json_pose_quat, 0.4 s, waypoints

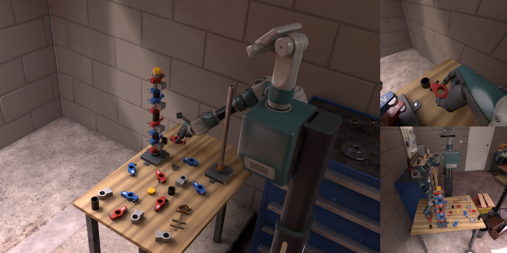R 605 -287 57, 45 23 -87, 46 -89 0, 17, tips 14 23 124, 17 66 125, 7 44 64, -10 41 57, -21 41 52. Base. Camera -301 1067 1248, 43 -70 -57, -82 -56 6
{"arm": {"position": [0.605, -0.287, 0.057], "rotation": [0.061, -0.938, -0.229, -0.252], "gripper": 0.017, "thumb": [0.014, 0.023, 0.124], "index": [0.017, 0.066, 0.125], "middle": [0.007, 0.044, 0.064], "ring": [-0.010, 0.041, 0.057], "little": [-0.021, 0.041, 0.052]}, "base": [0.000, 0.000, 0.000]}

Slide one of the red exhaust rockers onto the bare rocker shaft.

{"arm": {"position": [0.625, -0.308, 0.102], "rotation": [0.093, -0.900, -0.350, -0.242], "gripper": 0.003, "thumb": [0.018, 0.046, 0.118], "index": [0.019, 0.045, 0.118], "middle": [0.007, 0.045, 0.063], "ring": [-0.010, 0.042, 0.057], "little": [-0.021, 0.041, 0.051]}}
